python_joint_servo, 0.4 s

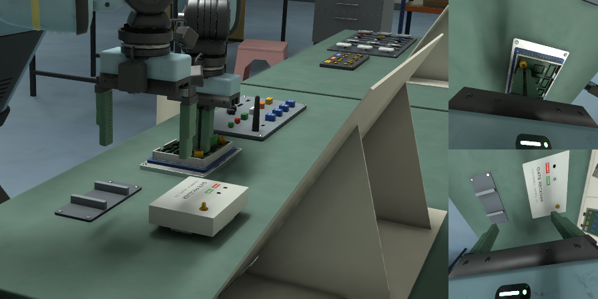R joints 133 39 -96 78 -83 92 -54, 610 -268 115, 1 0 -100, 100 5 1, 109. L joints 129 2 -102 67 -79 81 -24, 574 -24 42, 0 -1 -100, -100 -6 0, 4. Torso joints 326. Base. Camera 1104 -1095 412, -39 87 -30, 90 43 5
right.servo_j([2.321, 0.680, -1.675, 1.367, -1.440, 1.603, -0.939])
right.gripper.move(0.109)
left.servo_j([2.245, 0.042, -1.774, 1.168, -1.387, 1.422, -0.412])
left.gripper.move(0.004)
torso.move(0.326)
base.move(0.000, 0.000, 0.000)

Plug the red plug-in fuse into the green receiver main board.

left.servo_j([2.238, 0.042, -1.777, 1.167, -1.391, 1.416, -0.412])
left.gripper.move(0.019)
